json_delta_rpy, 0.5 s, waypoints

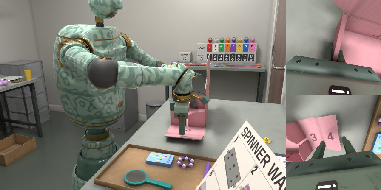R 496 -198 65, -1 18 -98, 5 -98 -18, 55. L 496 200 24, 44 2 -90, 4 -100 0, 13. Base. Camera 634 -1063 451, -31 91 -28, 95 31 -4

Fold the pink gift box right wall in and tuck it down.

{"right": {"position": {"x": 1.2, "y": 1.5, "z": -43.9}, "rotation": {"roll": 1.5, "pitch": 0.6, "yaw": -1.5}}, "left": {"position": {"x": 2.7, "y": 3.0, "z": -8.6}, "rotation": {"roll": 0.3, "pitch": -0.8, "yaw": 0.1}}, "base": {"forward": -0.1, "left": 0.0, "turn_left": 0.0}}
